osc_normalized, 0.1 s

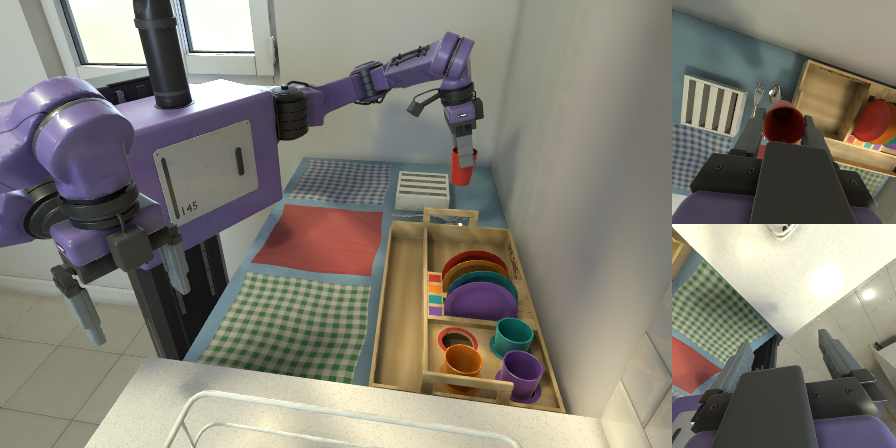R 348 -259 1067, 0 0 -100, 0 -100 0, 94. L 413 439 1030, 19 15 -97, 60 -80 0, 52. Base. Camera 764 -383 1405, -56 63 -54, 76 65 -2

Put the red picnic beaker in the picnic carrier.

[0.000, 0.000, 0.000, 0.000, 0.000, 0.000, -1.00, 0.062, -0.079, 0.006, 0.005, -0.004, -0.114, -0.02, 0.000, 0.000, 0.000]
